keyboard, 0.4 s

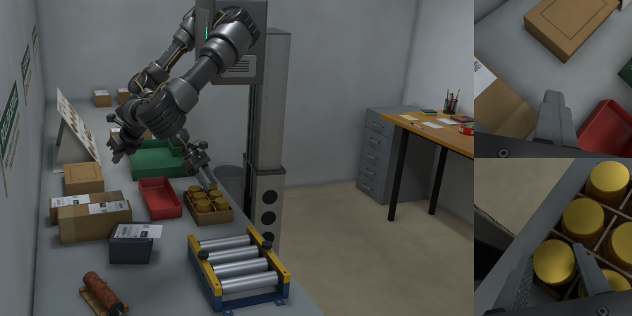R -68 697 1567, 57 77 -27, -42 0 -91, 45. L -394 595 1523, -46 81 36, 62 0 79, 0. Base. Camera 1570, 1 35 94, 100 -4 0

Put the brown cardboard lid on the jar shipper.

R> r2 z11
